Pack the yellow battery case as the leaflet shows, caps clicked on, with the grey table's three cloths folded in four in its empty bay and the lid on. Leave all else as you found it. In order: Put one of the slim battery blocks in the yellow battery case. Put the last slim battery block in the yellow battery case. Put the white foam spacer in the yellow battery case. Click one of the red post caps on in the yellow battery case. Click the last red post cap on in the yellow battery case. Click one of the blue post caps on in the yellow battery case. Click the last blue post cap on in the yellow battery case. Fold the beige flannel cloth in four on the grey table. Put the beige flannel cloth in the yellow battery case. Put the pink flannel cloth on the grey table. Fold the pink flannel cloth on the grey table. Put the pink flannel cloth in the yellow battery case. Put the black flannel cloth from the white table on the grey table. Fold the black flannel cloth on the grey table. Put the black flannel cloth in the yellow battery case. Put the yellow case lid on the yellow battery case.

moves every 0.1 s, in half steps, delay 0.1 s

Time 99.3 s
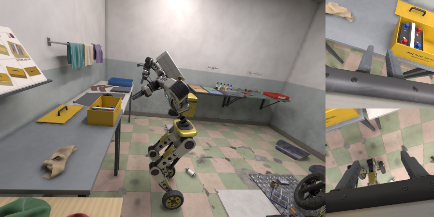C521 R459572612475597499495500600083e506555666 L460575488421558483479500598026e527538429

B499500527
R499500497 B499500532
B500500538
B500500544
B500500549
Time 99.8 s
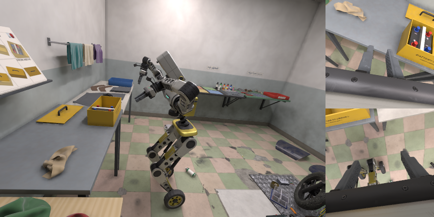C521 R452572601476597496484500599083e493554660 L467575479423558474469500595026e540538427

L501500498500498500500 B500500553
B500500558
B500500562
B500500566
B500500569
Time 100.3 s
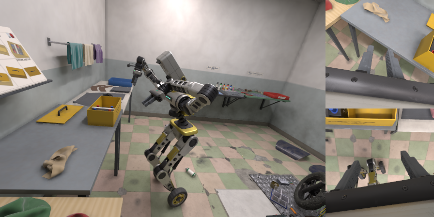C521 R443572579477597491464500593083e470554646 L483575462430558458448500586026e565538428

B500500573
B500500576
B500500578
B500500580
R499500497 B500500581
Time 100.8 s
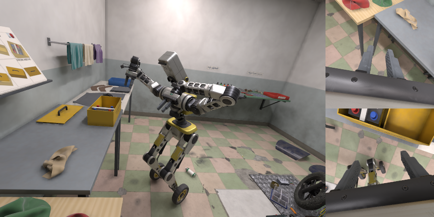C521 R437572548480597485439500579083e445554619 L509575447445558440426500568026e598538438

B500500582
R500500500 B500500583
B500500583
B500500583
B500500582
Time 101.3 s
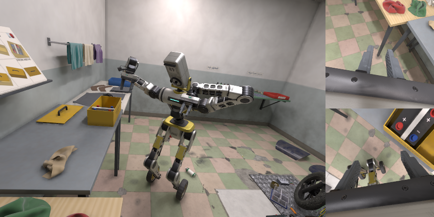C521 R442572512486597480417500556083e427554582 L543575440467558426409500541026e630538459

B500500581
B500500579
B500500577
B500500575
B500500572
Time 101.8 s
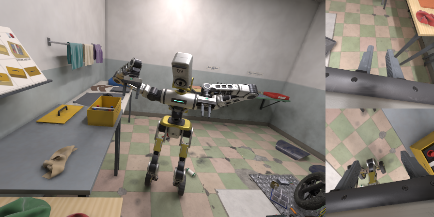C521 R458572481493597477404500527083e422554543 L576575443491558419401500511026e652538488

B500500568
B500500565
B500500561
B500500556
R499500502 B500500551
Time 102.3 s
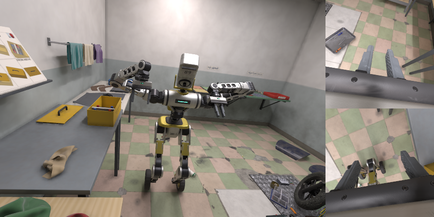C521 R478572460499597476400500501083e427554510 L601575454513558420401500485026e664538517

B500500547
B500500542
B500500536
B500500530
B500500525
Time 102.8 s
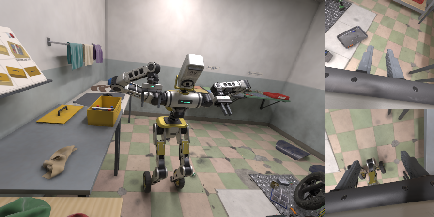C521 R493572450503597476401500485083e435554489 L616575463526558423405500469026e667538538

L498500499 B500500519
B500500513
R497500501 L498500499500502500500 B500500506
hold
L500500500500500500500
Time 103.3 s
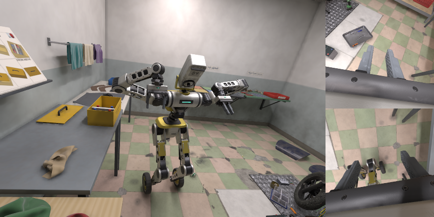C521 R500572446505597476403500478083e438554482 L622575469531558425407500462026e667538545

hold
hold
R502498497 L506496499498498499500
R504494493498500499497 L513490499497496498500
R506490487494500498500 L526482498494494494500
R509486482491500499500 L536474497491490492500
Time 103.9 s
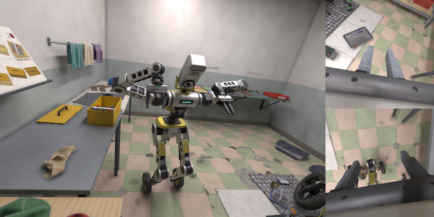C521 R500572445506597475403500478083e439554482 L623574468533557425408501461026e668538545

R515480474489500498497 L548464496488486489500
R518476469488500497493 L559456494486482488500e512520508
R521472466486500496500 L567452494486480486500
R520470463483500496495 L571448495482478483500
R520470463483500496500 L573446496482478483500
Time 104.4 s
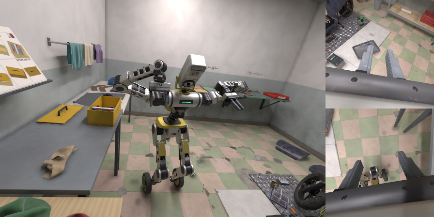C521 R504566438508594465403500478073e442550480 L637564467549544425415505448026e670543549

R522470464485500497496 L573446496482478483500
R523470462483500496500 L571446495482478483500
R520470463483498496496e513480499 L573446496482478483500
R520470463483498496500 L572446497482478483500
R522470464483500496496 L570446499482478483500e499502504
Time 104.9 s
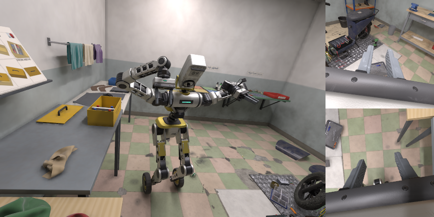C521 R510558427511587452403500477060e446545479 L657549466569523431429507430026e672546551

R522472464485500497500 L570446496482478483500e499498504
R520470463486500496497 L567444497482478483500
R519470465484500494500 L564450497484480484500
R518472469485500497500 L560454500485482487500
R515478474488500497500 L550460500486484488500
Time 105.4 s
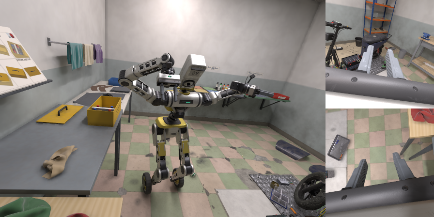C521 R515550418514580441403500477053e450541476 L675535465583503444444504417026e673547552

R512482479491500496497 L539470500489488491500
R507488486494500498500 L523480498493492493500
R504492493 L514488500496496495500
L507494500498498499500
R501500498
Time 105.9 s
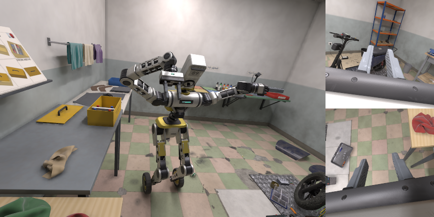C521 R519545412516574434403500477050e453539475 L686526465589490455455500411026e673547551

hold
R500500500
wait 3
L498500499
hold
hold
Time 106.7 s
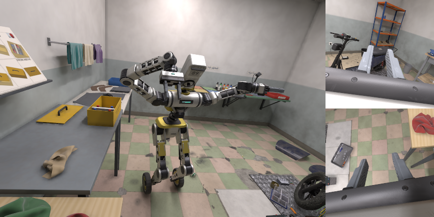C521 R519545412516574434403500477050e453539475 L686526465589490455455500411026e673547550

hold
B500500501
B500500505
B500500511
B500500518
B500500523
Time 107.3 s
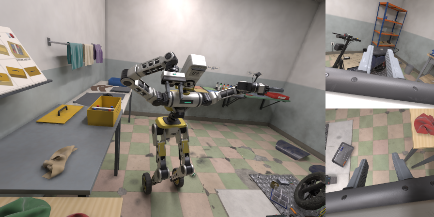C521 R522545411517574434403500475050e454539473 L688526468590490457457500410026e672547552

L502500501 B500500529
B500500534
R503500499 B500500539
L501500503 B500500544
B500500550
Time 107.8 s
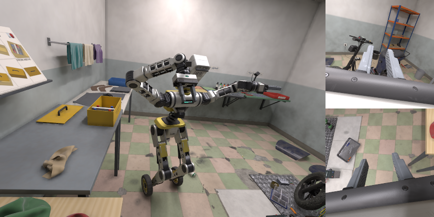C521 R540545409526574437407500462050e463539463 L697526487595490469469500405026e671547567

B500500555
B500500559
B500500562
B500500566
R502500501 L502502501500498500500 B500500570
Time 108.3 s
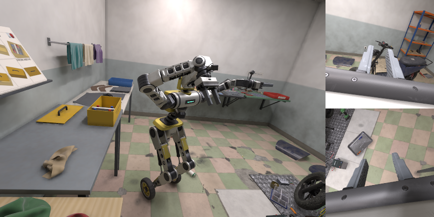C521 R571545410539574445418500443050e483539446 L707526522599490491491500400026e663547593

B500500573
R500500500498498499500 L500500500 B500500575
B500500577
B500500580
B500500581
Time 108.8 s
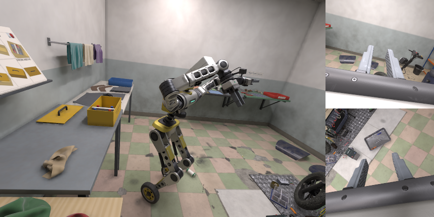C521 R609545423554573458439500421050e514539432 L707526568597490521521500402026e645547624

B500500582
R500500500 L499500502 B500500583
B500500584
B500500583
B500500582
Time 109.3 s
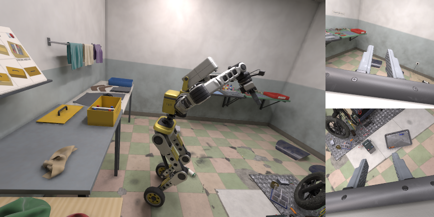C521 R645545448564573478467500406050e552539427 L691526618586490551551500414026e616547650

B500500581
B500500580
B500500579
B500500576
B500500573
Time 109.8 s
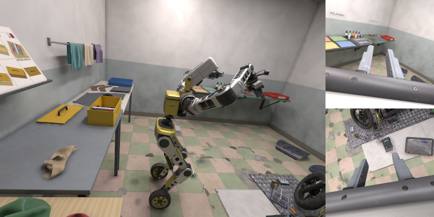C521 R671545483568573498498500400050e589539434 L662526658566490575575500434026e580547666

L501500498 B500500570
B500500567
B500500564
B500500560
R498500499 B500500555
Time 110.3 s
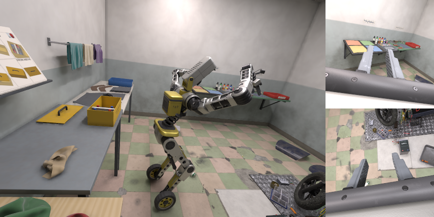C521 R683545517566573516524500403050e618539448 L629526684544490589590500456026e547547670

B500500550
B500500546
L501500498 B500500541
B500500536
R501500498 B500500530
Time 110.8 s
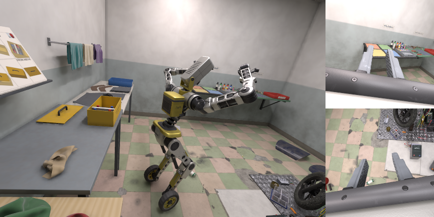C521 R686545541562573528541500409050e635539463 L603526696527490596596500473026e523547667

R501500498500502500500 B500500524
B500500518
L503500499 B500500513
R499500497 B500500507
hold
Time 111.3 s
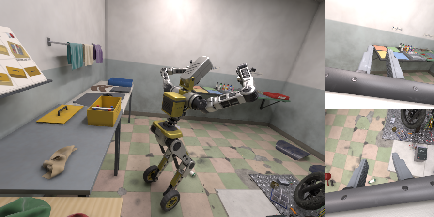C521 R686545551560573532547500412050e642539471 L592526700520490597598500480026e513547665

hold
hold
hold
R497502501499498502500
R494504501498496503507
R492508502494494506500
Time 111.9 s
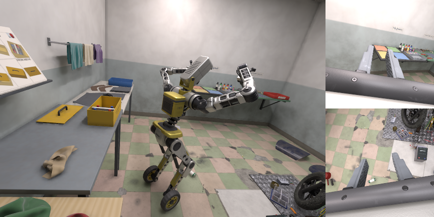C521 R685545551560573532548500412050e642539471 L592526700520490598598500480026e513547664

R488512504493490507513
R482518505491486511500
R478522504486482514510
R474524507484480516500
R473524508484478516510
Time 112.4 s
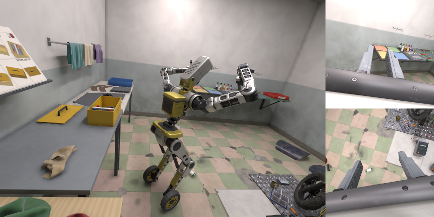C521 R681550552547582531559497419075e643539473 L592526700520490598598500480026e513547664

R474524507484478516500
R472524505483480518510
R472524505483480518500
R472524505486478517508
R473522504487480515500
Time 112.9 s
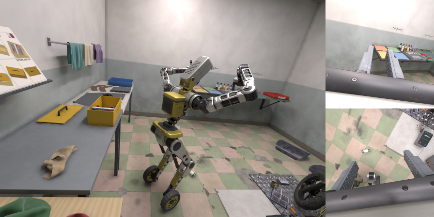C521 R673556554527593526575496434103e645539477 L592526700520490598598500480026e513547664

R476520503486482514505
R481518504487484513500
R486514503491488511500e501494510
R490508501496492507500
R494504501498496503500
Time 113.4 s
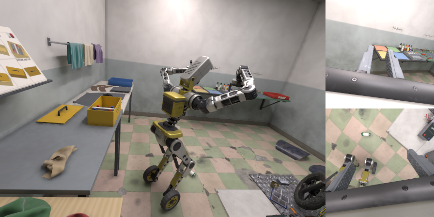C521 R667561555512598518584500446108e647538481 L592526700520490598598500480026e513547664

R497504501
hold
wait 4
R502498501
hold
hold
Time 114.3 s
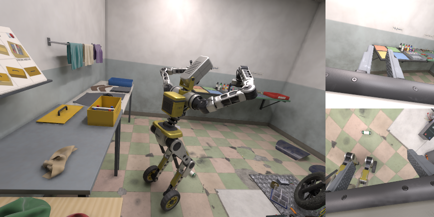C521 R667562555511598518585500447108e647538481 L592526700520490598598500480026e513547664

hold
L501504498499502502500
R500502500 L502508494496502502505
R498504499497500501500 L503516488492504504500
R497508498 L507522483488508507506
R497510498496500502500 L508532477484512509500
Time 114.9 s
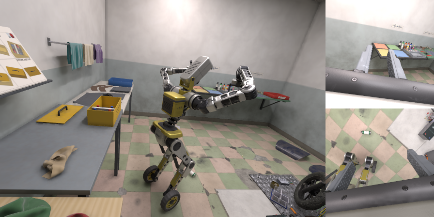C521 R667562555511598517585500447108e647538482 L592528698522493597598501478031e513547664

R498510496496502502500 L510540471482514512508
R495510497498502503500 L510544468480514515500
R495512497498502503500 L512546465477516516507
R495512497496502502500 L513548463477516516500
R495512497495502504500 L512548465477516516508
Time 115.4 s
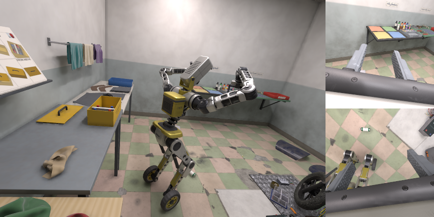C521 R666565554509599514584500446108e647539481 L595539690534514593593508465052e511548665

R495512497495502504500 L510548463476516515500e494498498
R496512495496502502500 L510548463477516513507e495498497
R494512494496502502500 L510546463478516514500
R493512496496502502500 L511548462477516516508
R495512497496502502500 L510548461477516516500
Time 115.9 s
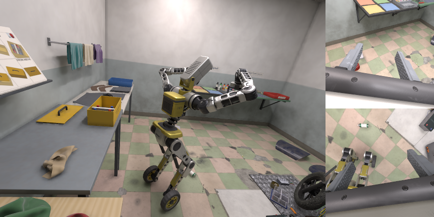C521 R664568553506599510583500444108e648539482 L598552680544538581585512449067e510548665

R495512497495502504500 L508546462476516515508
R495512497495502504500 L508546462476516515500
R495512497496502502500 L510548461477516516507
R495512497496502502500 L508546460477518516500
R495512497496502502500 L508546460477518516508e502500501
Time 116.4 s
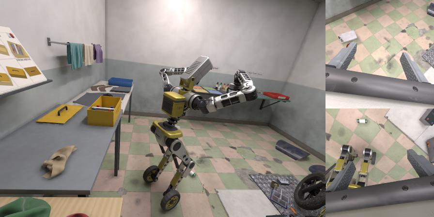C521 R663571552504600506582500443108e648540482 L600564670547560565575511435091e512549665

R495512497496502502500 L507546461477516513500
R496512495496502502500 L507544461478516514506
R496512495496502502500 L507544461478516514500
R497512498498502503500 L507540464479514513504
R497508498498502503500 L505532472483512510500
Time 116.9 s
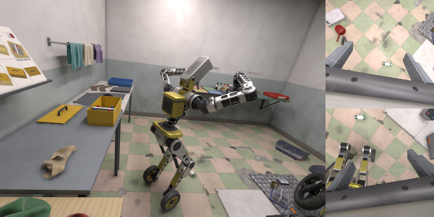C521 R662575551502600502581500441108e649541482 L602578658546579540561505421104e514550666

R497506498 L503524478487510508500
R498504499497500501500 L503516485491506506500
R500502500 L501510491495502504500
hold
hold
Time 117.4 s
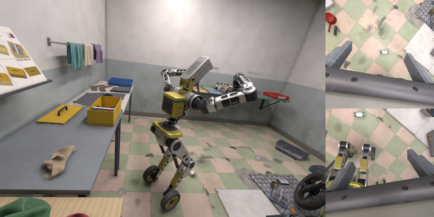C521 R661577551500600500580500440108e649541482 L603584652542586528555500417108e516551667

L500500500
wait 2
B500500497
B500500492
B500500487
B500500482
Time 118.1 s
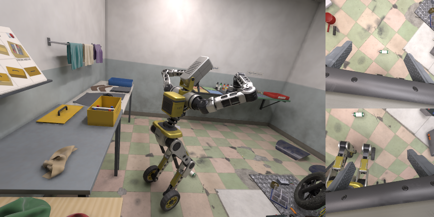C521 R661577549500600500579500439108e648541481 L605585651543586527554500416108e517551667

B500500476
R499500497 L501500498 B500500471
L501500498500502500500 B500500466
B500500461
B500500456
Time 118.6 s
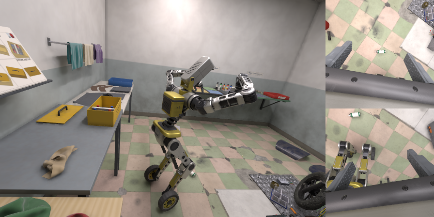C521 R661577536500600500572500431108e642541471 L616585644545586522543500410108e530551670

B500500452
B500500448
B500500444
L501500498 B500500439
B500500436
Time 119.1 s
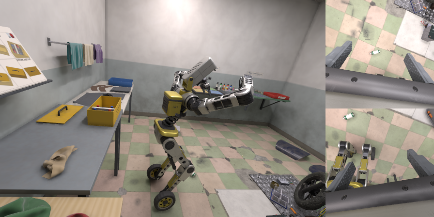C521 R656577514500600500557500418108e626541455 L635585629549586512525500403108e554551671

B500500433
B500500429
R498500499 B500500426
B500500424
L500500500 B500500422
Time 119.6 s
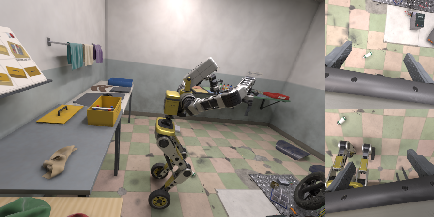C521 R645577489500600500535500406108e599541438 L652585605550586500500500400108e587551665

R500500500 B500500420
B500500419
B500500418
B500500417
B500500416
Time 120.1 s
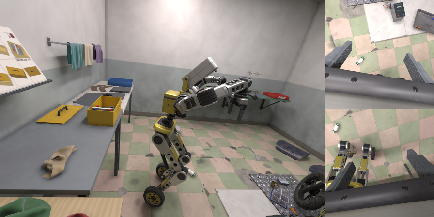C521 R620577459500600500501500400108e563542428 L666585566547586483466500406108e622551648

B500500416
B500500417
B500500417
B500500418
B500500419
